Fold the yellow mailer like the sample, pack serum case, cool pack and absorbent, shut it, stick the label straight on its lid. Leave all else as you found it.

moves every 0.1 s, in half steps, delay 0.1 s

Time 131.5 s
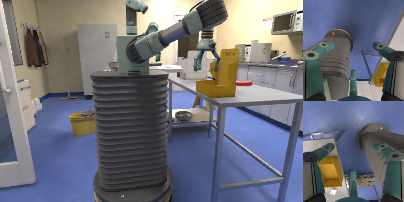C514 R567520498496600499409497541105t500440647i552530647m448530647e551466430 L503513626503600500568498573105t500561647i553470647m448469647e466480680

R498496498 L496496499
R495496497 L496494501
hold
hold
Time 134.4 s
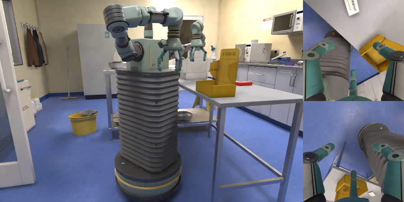C514 R522520487497600503477497597105t500440647i552530647m448530647e460466457 L586512616502600498600498490105t500561647i553470647m448469647e603480679

B505522453
B504518462
B502513472
B501508483
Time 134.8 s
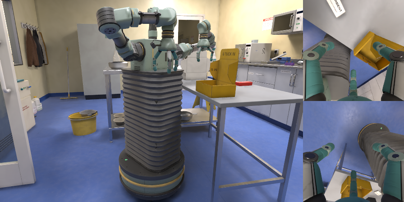C514 R516520489498600503490497599105t500440647i552530647m448530647e450466468 L596512608501600497597498478105t500561647i553470647m448469647e622480668

hold
hold
hold
hold
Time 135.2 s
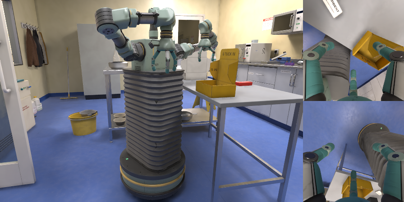C514 R515520489498600503492497600105t500440647i552530647m448530647e448466470 L597512607502600497597498476105t500561647i553470647m448469647e626480666

hold
L528498514500516500500
L558498526500530500500
L586498538500542500500
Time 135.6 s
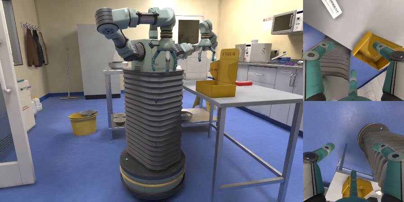C514 R515520489498600503492497600105t500440647i552530647m448530647e448466470 L598512607502600497596498473105t500561647i553470647m448469647e625480666

L599498544502544500500
L589498540502538500500
L565498531502526498500
L541498520502516498500
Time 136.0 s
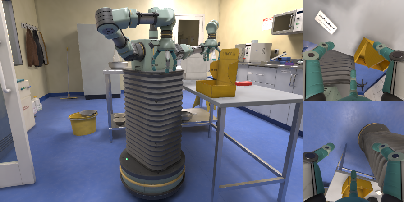C514 R515520489498600503492497600105t500440647i552530647m448530647e448466470 L613512613500600498588499453105t500561647i553470647m448469647e622489673

L524498511
L513496506500506498500
L507498503
L503498504
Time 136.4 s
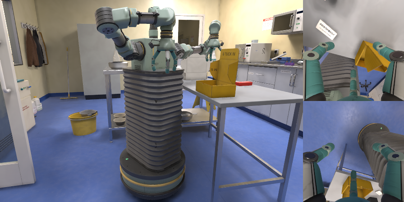C514 R515520489498600503492497600105t500440647i552530647m448530647e448465470 L617512615501600498586498448105t500561647i553470647m448469647e621490676

hold
L500496502
hold
hold
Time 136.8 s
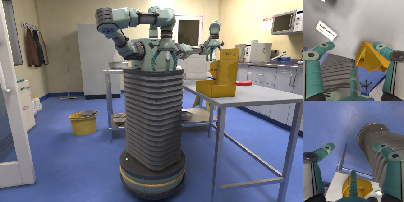C514 R515520489498600503492497600105t500440647i552530647m448530647e448465470 L618512615501600497585498448105t500561647i553470647m448469647e621491676

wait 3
L502496500500502500500
L512494496498504500500
L525490492496510503500
L539488488494514503500
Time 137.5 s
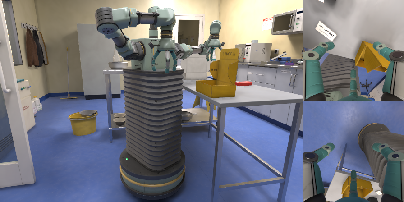C514 R515520489498600503492497600105t500440647i552530647m448530647e448465470 L619512615501600497585498447105t500561647i553470647m448469647e621490676

L555488486493518505500
L569488486492522503500
L583490486490524503500
L597492488490528501500
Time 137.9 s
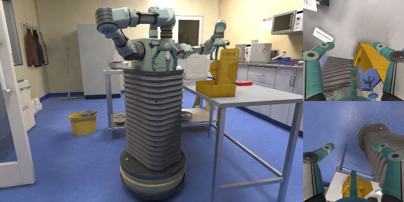C514 R515520489498600503492497600105t500440647i552530647m448530647e448465470 L627511612498600494579498439105t500561647i553470647m448469647e622490675

L610498492490530501500
L621504500490532499500
L629512509492532497500
L632520521493532495500
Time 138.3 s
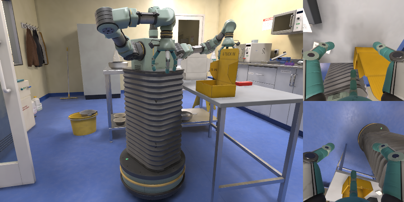C514 R515520489498600503492497600105t500440647i552530647m448530647e448465470 L644511611495599489569496428105t500561647i553470647m448469647e623489673

L634528533495532493500
L634536547497532492500
L630542560501532490500
L622546571503532490500
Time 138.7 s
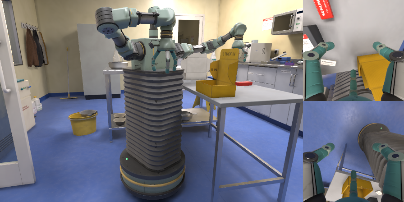C514 R515520489498600503492497600105t500440647i552530647m448530647e448465470 L665515615495599487555492417105t500561647i553470647m448469647e624488670

L611550579506530489500
L600550586509528491500
L586550590511526490500e513508480
L574546590511526492500
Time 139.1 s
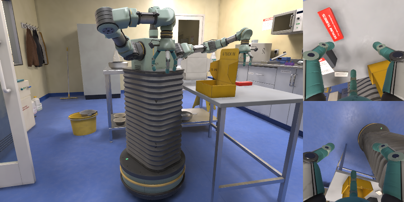C514 R515520489498600503492497600105t500440647i552530647m448530647e448465470 L683523627497599490541492409105t500561647i553470647m448469647e626487667

L559542586511524494500
L546536580512520496500
L535530572512516496500
L525524559510514497500
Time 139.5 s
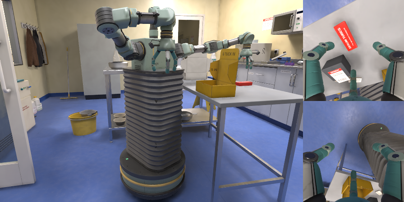C514 R515520489498600503492497600105t500440647i552530647m448530647e448465470 L692530640499600496530496405105t500561647i553470647m448469647e628488664

L515516544508510497500
L508508529
hold
L499498508502502500500
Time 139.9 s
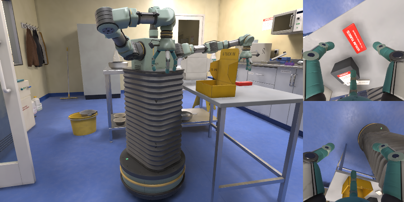C514 R515520489498600503492497600105t500440647i552530647m448530647e448465470 L695534647500600500525500403105t500561647i553470647m448469647e628488664

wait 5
L496496499
hold
L495496497
L496496499
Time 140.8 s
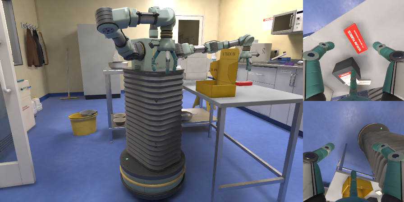C514 R515520489498600503492497600105t500440647i552530647m448530647e448465470 L696534648500600500524500403105t500561647i553470647m448469647e628488663

hold
hold
L498530500
L498566500
L498598500498500498500
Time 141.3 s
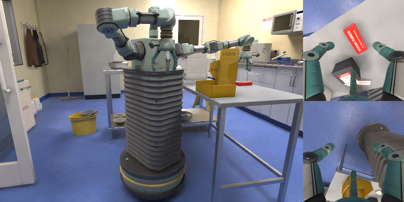C514 R515520489498600503492497600105t500440647i552530647m448530647e448465470 L696535647500600500524500403105t500561647i553470647m448469647e628489663

L498610500
L498604500
L498592498
L498580498
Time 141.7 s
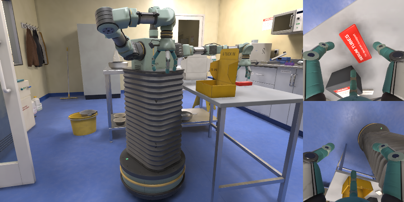C514 R515520489498600503492497600105t500440647i552530647m448530647e448465470 L696552647500600500524500403105t500561647i553470647m448469647e627494666

L496568501
L496548501
hold
L498508500
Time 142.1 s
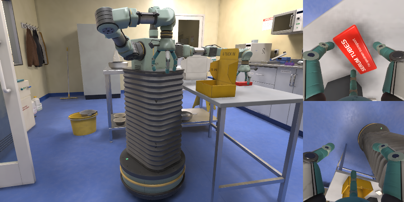C514 R515520489498600503492497600105t500440647i552530647m448530647e448465470 L696563647500600500524500403105t500561647i553470647m448469647e627496665

hold
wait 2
Lt500491500i492504500m507505500
Lt500488500i489506500m510506500
Lt500489500i489506500m510506500
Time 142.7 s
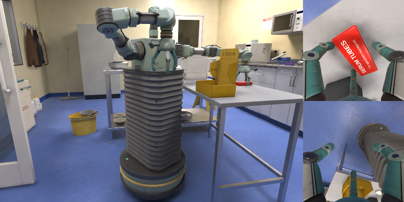C514 R515520489498600503492497600105t500440647i552530647m448530647e448465470 L696564647500600499524499403103t500560647i551471647m449470647e628497665

Lt500494500i490506500m510506500
Lt500496500i490506500m510506500
Lt500496500i496503500m509505500
Lt500490500i496503500m504503500
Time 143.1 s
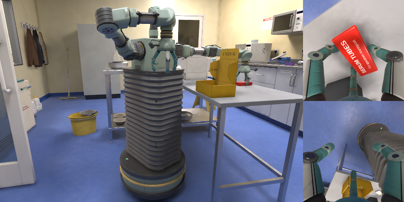C514 R515520489498600503492497600105t500440647i552530647m448530647e448465470 L696564647500600499524499403075t500548647i538478647m461478647e628497665

Lt500499500i498501500m501501500
Lt500496499i493504499m504504499
Lt500494498i489508497m509507497
Lt500491498i489508497m511507497
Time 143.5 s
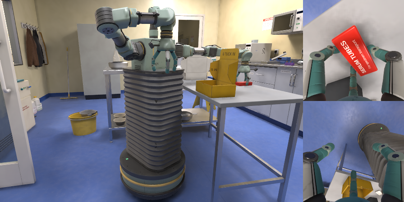C514 R515520489498600503492497600105t500440647i552530647m448530647e448465470 L696563647500600499524499403070t500547647i535479647m465479647e628497665

Lt500488498m510507497
Li494507499m506506499
Li495508499m504507499
Lt500489499
hold
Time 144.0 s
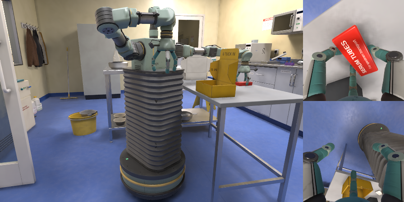C514 R515520489498600503492497600105t500440647i552530647m448530647e448465470 L696564647500600499524499403063t500547646i530480646m470481646e628497665

Li496509498m504508499
hold
Lm503508498
hold
Li497509498m502508498
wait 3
R496494501 L496492501i498509498m501508499
R496484501e504486499 L496482501e503486493
R496468501e504470499 L496466501e503470493
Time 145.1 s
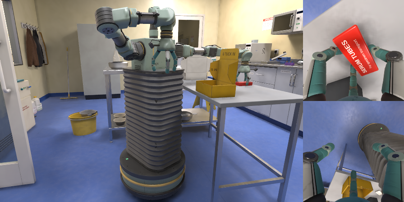C514 R515520489498600503492497600105t500440647i552530647m448530647e448465470 L696563647500600499524499403063t500548647i530482646m470482646e627497665

R498450500e504452499 L498448500e503452493
R496434501e504440501 L496432501e503442493
R496428501e504436501 L496424501e503440493
R496430501e504436501 L496426501e503438493
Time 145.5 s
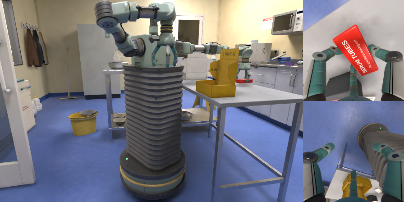C514 R515512489498600503492497600105t500440647i552530647m448530647e448459470 L696556647500600499524499403063t500548647i530482646m470482646e627491665

R498436500e504440499 L496432501e503440493
R498442500e504442499 L498438500e503442493
R498442500e504444499 L498438500e503444493
R496444501e504446499 L498442500e503446493
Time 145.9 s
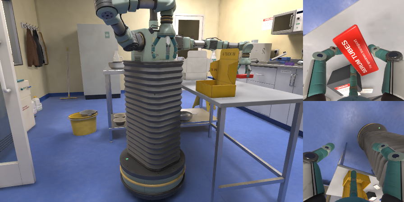C514 R515502489498600503492497600105t500440647i552530647m448530647e448450470 L696546647500600499524499403063t500548647i530482646m470482646e627482666

R496444501e504446499 L496442499e503446493
R496444501e504446499 L496442499e503446493
R496448501e504448497 L496446499e503446493
R496458501e503452495 L496454501e505448491
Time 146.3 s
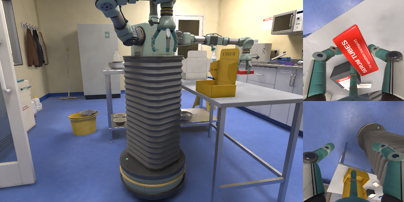C514 R515494489498600503492497600105t500440647i552530647m448530647e448441470 L696538647500600499524499403063t500548647i530482646m470482646e627474666

R496472501
hold
hold
R498498500
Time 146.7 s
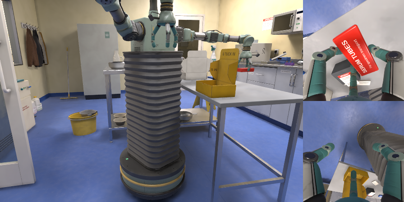C514 R515490489498600503492497600105t500440647i552530647m448530647e448435470 L696534647500600500524499403063t500548647i530482646m470482646e627467665

hold
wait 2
B500499501
B500494507
B501483520
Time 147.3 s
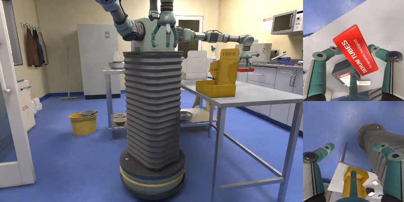C514 R515490489498600503491497600105t500440647i552530647m448530647e448435470 L696534648500600499524499403063t500548647i530482646m470482646e627467666

B503469536
B505457551
B506447562
B507440571
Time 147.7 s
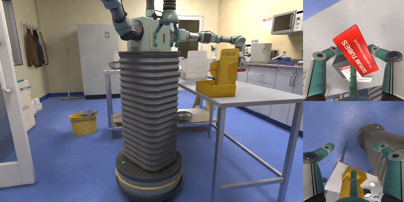C514 R518490483497600502481497598105t500440647i552530647m448530647e451436458 L680534660500600499534499406063t500548647i530482646m469482646e613467670

B509435577
B510433580
B509434579
B508438574
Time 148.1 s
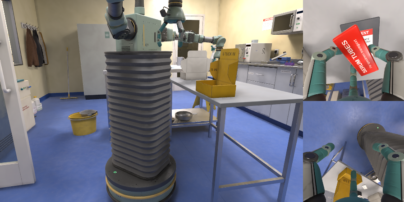C514 R524490469497600502460497592105t500440647i552530647m448530647e464435433 L645534677501600500554499416063t500548647i530482646m469482646e579467672

B507445566
B506453555
B504464543
B502477528
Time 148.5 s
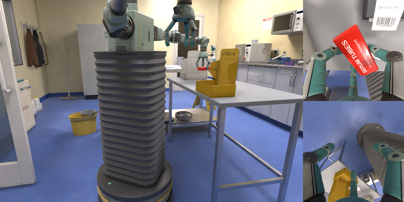C514 R531490459497600502445497583105t500440647i552530647m448530647e481435413 L614533685501600500568499426063t500548647i530482646m469482646e548467669

B500490513
hold
hold
hold
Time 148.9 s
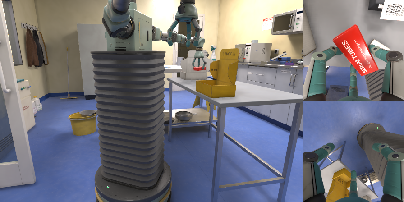C514 R533490458497600501442497581105t500440647i552530647m448530647e486435408 L608534687501600500570499429063t500548647i530482646m469482646e540467667

hold
hold
hold
hold
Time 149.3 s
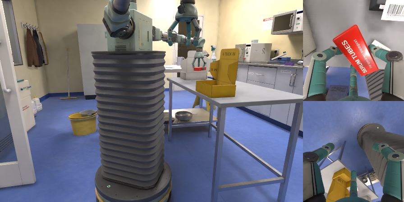C514 R533490459497600501442497581105t500440647i552530647m448530647e485435408 L608534687501600500570499429063t500548647i530482646m469482646e540467668

hold
hold
hold
hold
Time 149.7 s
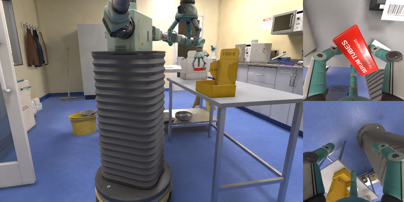C514 R533490459497600501442497581105t500440647i552530647m448530647e486435408 L608534687501600500570499429063t500548647i530482646m469482646e540467668

hold
hold
L496470499
L498444498
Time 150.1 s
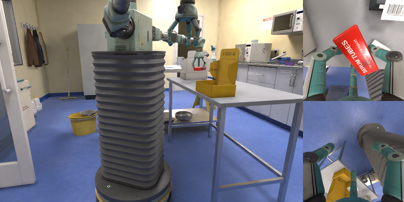C514 R533490459497600501442497581105t500440647i552530647m448530647e485435408 L608534687501600500570499429063t500548647i530482646m469482646e540467668

L497420496500498500500
L495410493500494500500
L493406481500484500500
L491406469500472500500
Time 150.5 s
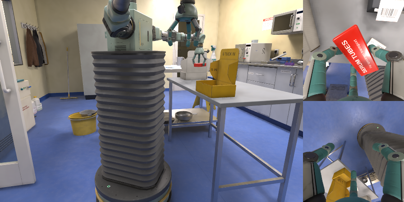C514 R533490459497600501442497581105t500440647i552530647m448530647e486435408 L608523687501600500571499430063t500548647i530482646m469482646e539465668

L490410457500460500500
L489416451500452500500
L488422445500448500500
L487426441500448500500
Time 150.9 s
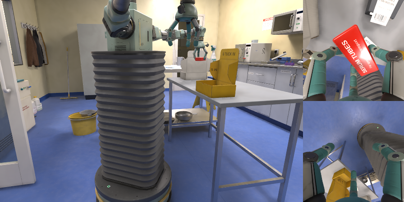C514 R533490459497600501442497581105t500440647i552530647m448530647e486435408 L607510681501600500584499445063t500548647i530482646m469482646e538463669

L487432437500446500500
L486436431500446500500
L485444425500446500500
L484452417500448500500
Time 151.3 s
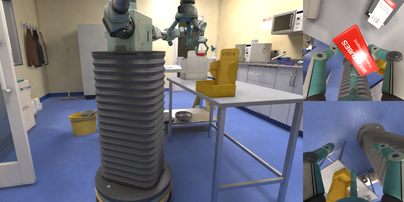C514 R533490459497600501442497581105t500440647i552530647m448530647e486435408 L605500671501600500596499471063t500548647i530482646m469482646e537461669

L481462410498448500500
L480468402498448500500
L478476394498448500500
L477484386500448502500
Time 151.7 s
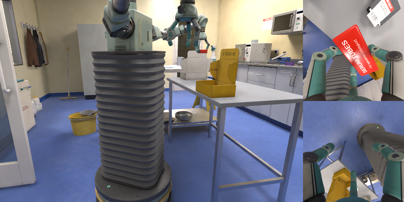C514 R533490459497600501442497581105t500440647i552530647m448530647e486435408 L603495658501600500600499498063t500548647i530482646m469482646e537460669

L476490380500446502500
L476494378500446500500
L476494376498446500500
L476496376498446500500
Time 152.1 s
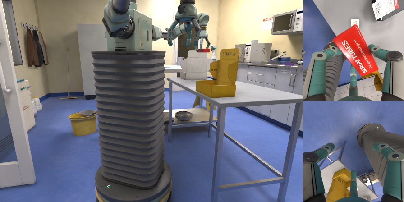C514 R533490459497600501442497581105t500440647i552530647m448530647e486435408 L600494640500600501597499526063t500548647i530482646m469482646e539460668

L476496376498446500500
L476496376498446500500e549496464
L475496374500446500500e553494460
L475496374500446500500
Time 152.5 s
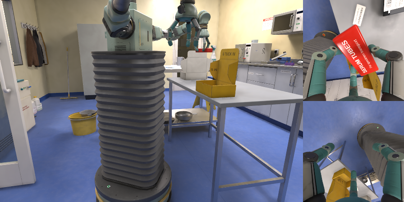C514 R533490459497600501442497581105t500440647i552530647m448530647e486435408 L597494621500600500586499552063t500548647i530482646m469482646e545460664

L476498376500446500500
L476502380498446500500
L477508384498446500500e562506440
L478516390498446500500e560510439
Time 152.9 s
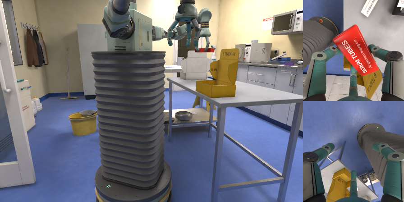C514 R533490459497600501442497581105t500440647i552530647m448530647e486435408 L594494602500600501568499573063t500548647i530482646m469482646e554460657

L479526398498448500500
L480536406500446500500
L481548414500448500500
L484558419500446500500
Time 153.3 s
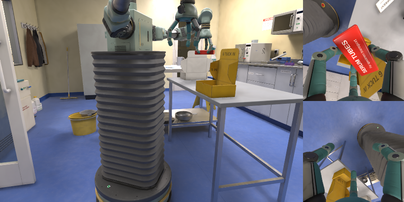C514 R533490458497600501442497581105t500440647i552530647m448530647e486435408 L591499587500600500545500589063t500548647i530482646m469482646e562462648

L485570427498446500500e535552450
L486578435498446500500e528558455
L487586441498446500500e522562458
L488590445500446500500
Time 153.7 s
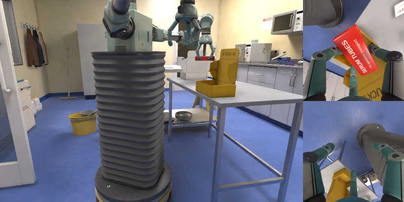C514 R533490458497600501442497581105t500440647i552530647m448530647e486435408 L589510576500600500519500598063t500548647i530482646m469482646e568469640

L488594447500446500500
L488590449500450500500
L491566463500462500500
hold
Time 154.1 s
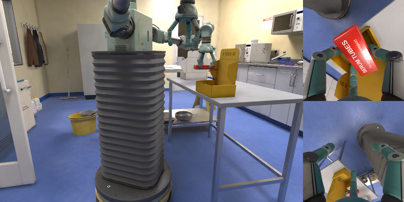C514 R533490458497600501442497581105t500440647i552530647m448530647e486435408 L587524568499600500491500600063t500548647i530482646m469482646e570480634

hold
hold
hold
hold
hold
